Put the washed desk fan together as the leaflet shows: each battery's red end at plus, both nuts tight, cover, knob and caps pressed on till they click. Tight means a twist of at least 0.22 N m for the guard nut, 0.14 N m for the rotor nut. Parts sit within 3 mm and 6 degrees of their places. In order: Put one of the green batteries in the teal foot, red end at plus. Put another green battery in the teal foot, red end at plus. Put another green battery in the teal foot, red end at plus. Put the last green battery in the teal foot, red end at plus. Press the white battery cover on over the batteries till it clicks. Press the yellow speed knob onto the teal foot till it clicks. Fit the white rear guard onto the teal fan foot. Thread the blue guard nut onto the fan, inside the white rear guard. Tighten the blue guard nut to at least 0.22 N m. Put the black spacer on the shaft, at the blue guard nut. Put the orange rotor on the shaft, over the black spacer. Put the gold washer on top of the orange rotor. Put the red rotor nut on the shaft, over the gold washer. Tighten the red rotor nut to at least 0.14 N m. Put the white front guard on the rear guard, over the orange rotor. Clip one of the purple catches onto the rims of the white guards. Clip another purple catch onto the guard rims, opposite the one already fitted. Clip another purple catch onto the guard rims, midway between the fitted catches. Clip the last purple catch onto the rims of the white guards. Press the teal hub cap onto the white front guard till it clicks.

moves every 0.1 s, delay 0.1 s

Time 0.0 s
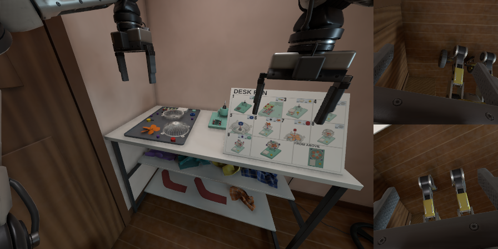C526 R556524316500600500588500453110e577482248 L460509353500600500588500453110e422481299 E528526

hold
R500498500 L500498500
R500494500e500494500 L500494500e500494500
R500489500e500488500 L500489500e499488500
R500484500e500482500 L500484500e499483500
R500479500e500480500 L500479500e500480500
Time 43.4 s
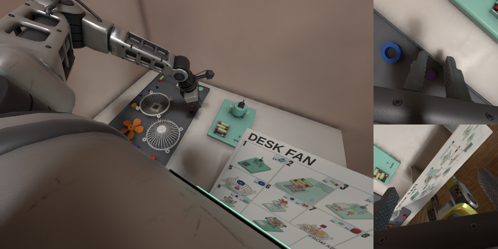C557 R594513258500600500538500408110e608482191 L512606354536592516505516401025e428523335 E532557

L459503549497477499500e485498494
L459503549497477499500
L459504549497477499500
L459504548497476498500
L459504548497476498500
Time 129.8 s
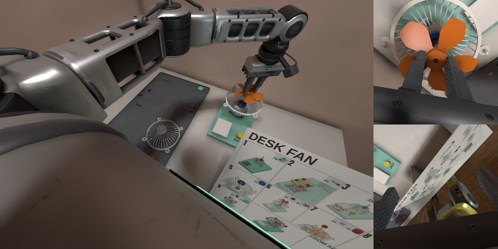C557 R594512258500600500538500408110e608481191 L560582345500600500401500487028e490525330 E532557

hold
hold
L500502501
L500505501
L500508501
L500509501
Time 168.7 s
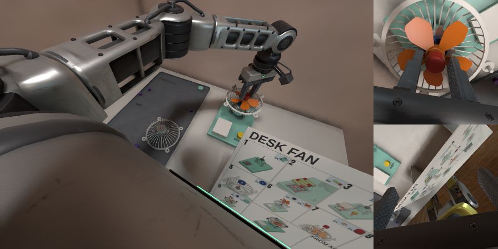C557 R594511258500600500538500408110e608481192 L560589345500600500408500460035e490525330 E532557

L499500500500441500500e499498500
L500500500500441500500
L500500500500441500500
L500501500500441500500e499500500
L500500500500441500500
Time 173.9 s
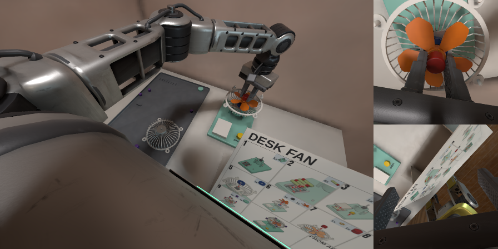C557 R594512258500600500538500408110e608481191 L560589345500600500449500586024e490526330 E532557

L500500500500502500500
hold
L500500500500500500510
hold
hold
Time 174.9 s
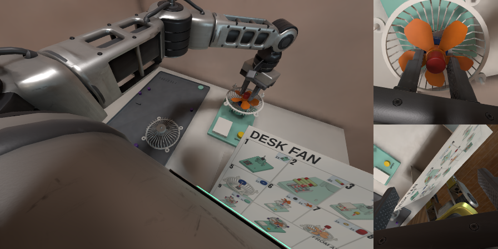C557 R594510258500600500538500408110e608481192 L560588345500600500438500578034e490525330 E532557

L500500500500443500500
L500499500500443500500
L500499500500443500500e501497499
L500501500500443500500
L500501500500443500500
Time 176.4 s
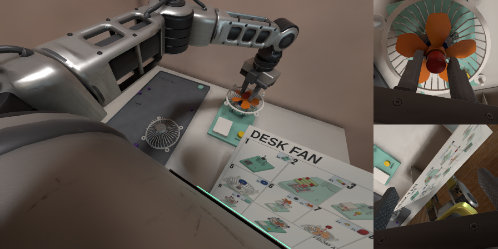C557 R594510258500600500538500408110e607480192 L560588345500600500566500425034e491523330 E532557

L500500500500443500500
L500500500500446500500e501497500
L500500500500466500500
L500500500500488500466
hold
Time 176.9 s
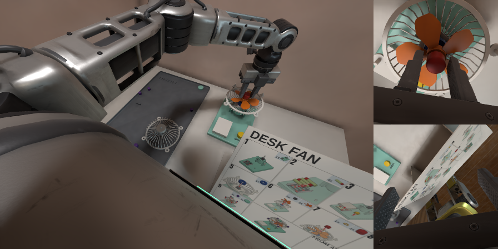C557 R594510258500600500538500408110e608481192 L560588345500600500600500498024e491522330 E532557

hold
hold
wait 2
L500500500500524500500
L500501500500549500500
L500501500499558500500e500500500
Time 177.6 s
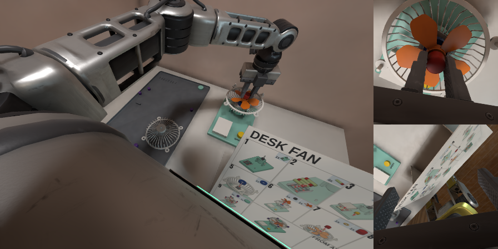C557 R594510258500600500538500408110e608481192 L560588345500600500597500474024e491523330 E532557

L500501500499558500500
L500502500500559500500
L500502500500559500500
L500502500500559500500e499501500
L499503500500559500500
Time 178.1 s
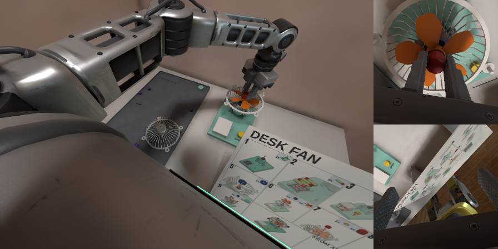C557 R594510258500600500538500408110e608480192 L560588345500600500511500401024e490524330 E532557

L499503500500559500500
L499503500500559501500e501500499
L500503500500559501500
L500503500500556500500
L499503500500546500500
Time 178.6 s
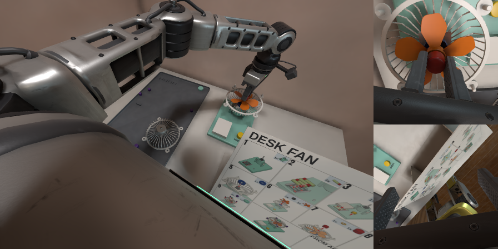C557 R594512258500600500538500408110e608481192 L560590345500600500423500436024e491525330 E532557

L499503500500535500500
L500503500500530500500
L500503500500527500500
L500502500500517500500
hold
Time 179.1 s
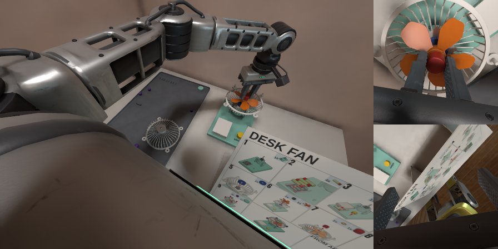C557 R594512258500600500538500408110e608481192 L560590345500600500401500490025e491526330 E532557

hold
L500502500500507500500
L500502500500511500500
L500502500500508500500
hold
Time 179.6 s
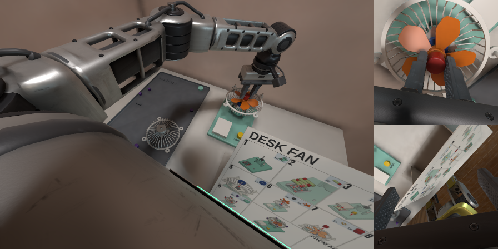C557 R594512258500600500538500408110e608481192 L560590345500600500400500501025e490526330 E532557

hold
L500502500500501500510
hold
hold
hold
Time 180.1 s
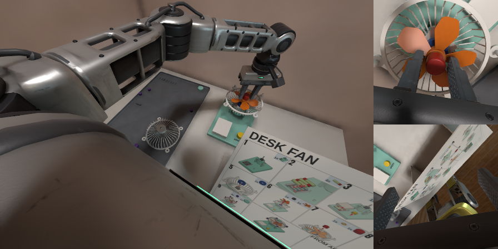C557 R594512258500600500538500408110e608481192 L560590345500600500400500503034e490527330 E532557

L500498500
L500494500
L499487500
L496479500
L490475498500499500486
L477483493
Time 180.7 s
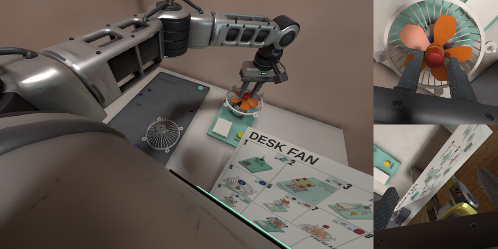C557 R594512258500600500538500408110e608481192 L559584345500600500400500503034e487523331 E532557

L463495489500499500500e461493517
L451506486e450498518
L444512484500498501500e445502515
L441515483499498501500e444505510
L441516483499498500500e443504505
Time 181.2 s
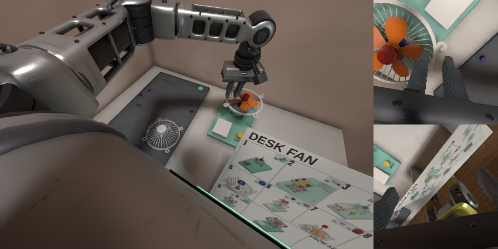C557 R594512258500600500538500408110e608481191 L536584338500600501400500501020e461522339 E532557

L440516483499498500500
L440515482499498501500
L440516482499498501500
L441516483500498501500
L441516482500498501500
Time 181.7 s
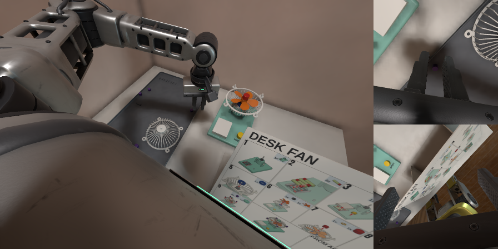C557 R594512258500600500538500408110e608481191 L504592329500600500400500497020e430525336 E532557

L442515483
L445515484499499500500
L452514486499498500500
L466511490
L481508494
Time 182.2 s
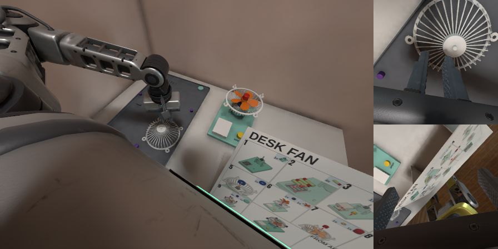C557 R594512258500600500538500408110e608481191 L477599321501600500400501494020e407526323 E532557

L492504497
hold
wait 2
L500500501
hold
L500503500
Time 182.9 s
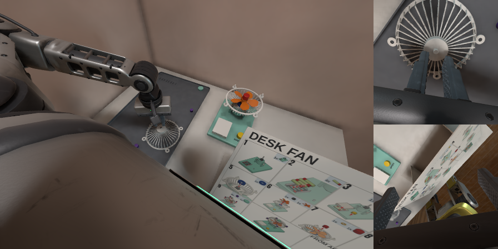C557 R594512258500600500538500408110e608481191 L472601319500600500400500494020e403526320 E532557

L500508500
L499513500
L499516501
L500516500
L500512500501500500500
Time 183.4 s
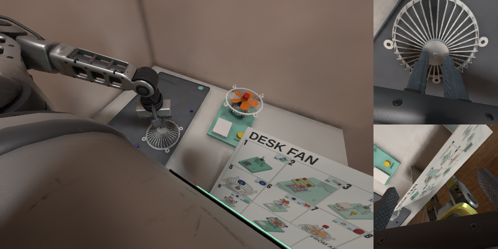C557 R594512258500600500538500408110e608481191 L472606320500600500400500494020e403528320 E532557

L500506500
L500502500
hold
L500501500500500500480
hold
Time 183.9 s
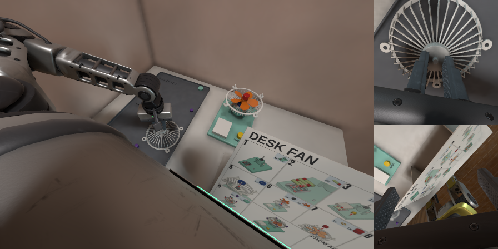C557 R594512258500600500538500408110e608481192 L472609320500600501400500494007e404529321 E532557

hold
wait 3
L501495500
L504487501
L512474504e507493506
L523465507e516489514
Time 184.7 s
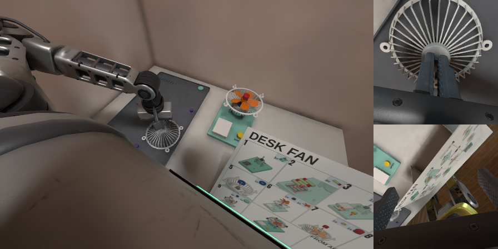C557 R594512258500600500538500408110e608481191 L473605320500600500400500494007e405527322 E532557

L535460510
L543459513
L546458514500501500500
L547459514
L549463514500501500500
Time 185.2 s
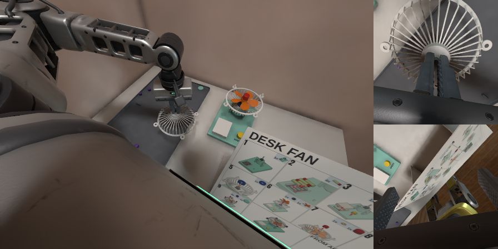C557 R594512258500600500538500408110e608481191 L494584326500600501400500495007e425520334 E532557

L551469514e549484515
L555479516e555486511
L559489517
L561497518501501499500
L561500518
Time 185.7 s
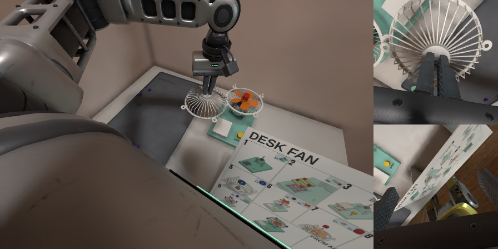C557 R594512258500600500538500408110e608481192 L520571334499600500400499495007e449515339 E532557

L561501519
L561501519501501500500
L554503517
L545505514501501499500e547501481
L528508510e530502486
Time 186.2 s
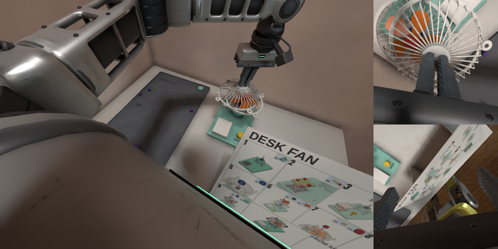C557 R594512258500600500538500408110e608481191 L552571343499600500400499497007e481517334 E532557

L514509506
L504508503
L501505502
hold
hold
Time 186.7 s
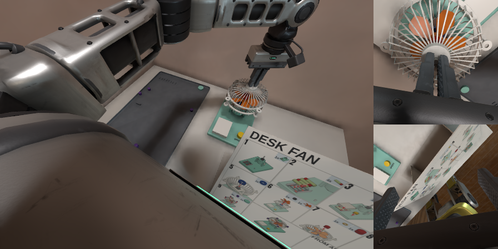C557 R594511258500600500538500408110e608481192 L560574346500600501400500498007e490517330 E532557

hold
Re502496499 L499504500
L499508499499499500500
L500509500
L500508500
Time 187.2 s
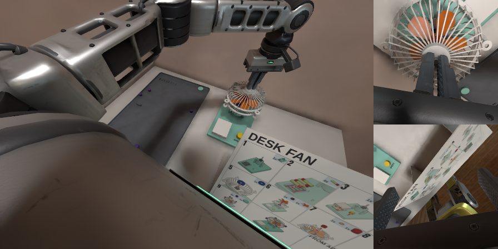C557 R594513258500600500538500408110e608482191 L560579345500600500400500497007e490520330 E532557

hold
hold
hold
L500502501
L500505500
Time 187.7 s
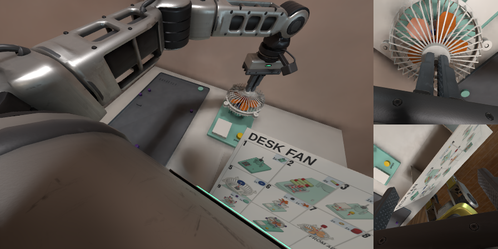C557 R594513258500600500538500408110e608482191 L560580345500600500400500497007e490521330 E532557

L500506500
L500505500
L500503500
hold
hold
L500501500500500500511
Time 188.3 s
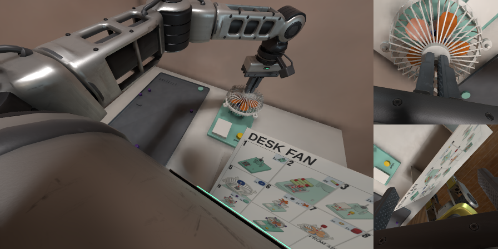C557 R594513258500600500538500408110e608482191 L560582346500600500400500497007e490522330 E532557

hold
hold
hold
L500498500
L500492500
L496485501500498500500
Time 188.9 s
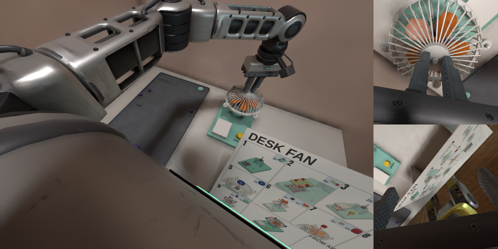C557 R594513258500600500538500408110e608482191 L560582346500600500400500497018e490522330 E532557

L490481503500494500500
L478486507500486500508
L463498511500478500500e462493516
L451508514500471500500
L445514516499467500500
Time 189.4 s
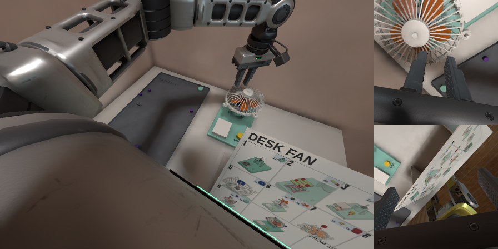C557 R594513258500600500538500408110e608481191 L548576349500600500404500472026e480517334 E532557

L443518516499466500500
L442519517500466501500
L443518517500466501500e450504502
L443518517500465500500e450502498
L443518516499465500500
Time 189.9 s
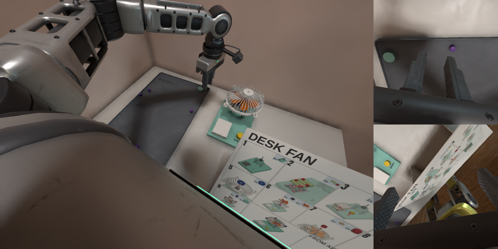C557 R594513258500600500538500408110e608482191 L517586358500600500440500420026e451521340 E532557

L442518516499466500500
L442517517500466500500
L443517517500466500500
L443518517500466501500
L443518517500466501500
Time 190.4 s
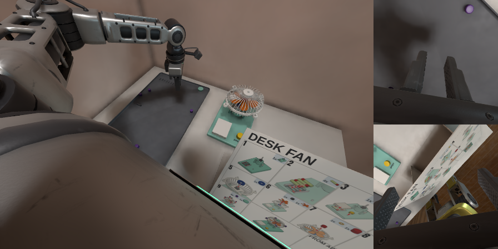C557 R594513258500600500538500408110e608482191 L483596368500600500507500400026e422525333 E532557

L443517517500466500500e471501485
L442517517500465500500
L443517517500466500500
L442518516500466500500
L445517516500467500500
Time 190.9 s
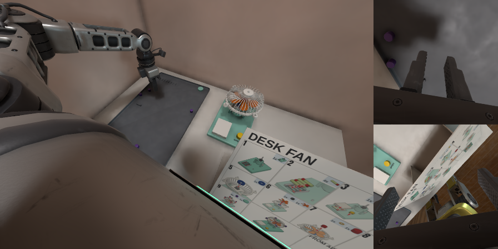C557 R594513258500600500538500408110e608482191 L451606377501600500566499425026e408526325 E532557

L450517515500470501500
L460515512500476501500
L474511508500485500500
L487506504501492500500
hold
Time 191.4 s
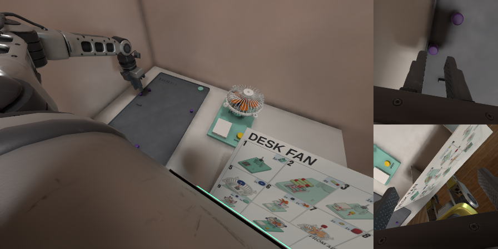C557 R594513258500600500538500408110e608482191 L434612382501600499589499455026e406528323 E532557

L499501500
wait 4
L501500500
hold
hold
hold
L500504500
L500509500
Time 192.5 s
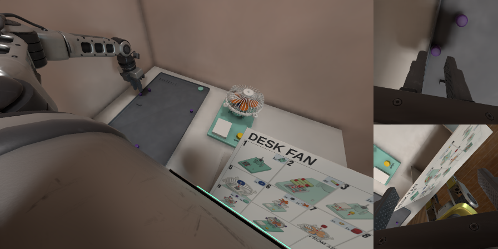C557 R594513258500600500538500408110e608482191 L433613383500600500590500456026e406529323 E532557

L500513500
L501515500
L501513499
L500508500e504500503
hold
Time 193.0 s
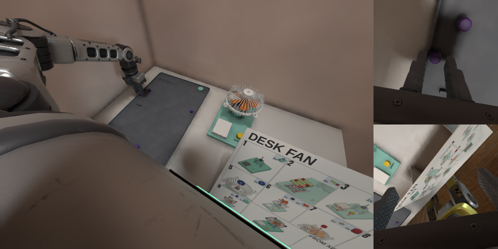C557 R594513258500600500538500408110e608481191 L433620382500600500590500456026e408531324 E532557

hold
hold
L500500500500500500474
hold
hold
